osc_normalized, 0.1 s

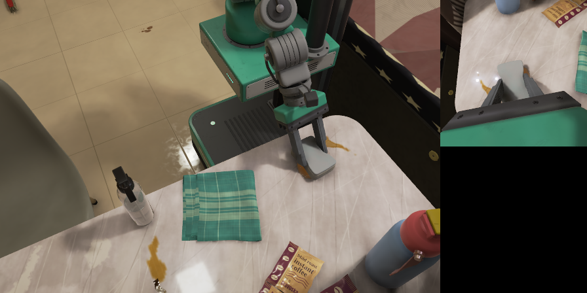R 125 441 26, -5 53 -85, 100 10 0, 50. Camera 490 786 776, -20 -52 -83, -90 43 -5

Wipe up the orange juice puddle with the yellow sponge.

[0.064, 0.006, 0.001, 0.000, 0.000, 0.000, 0.11]
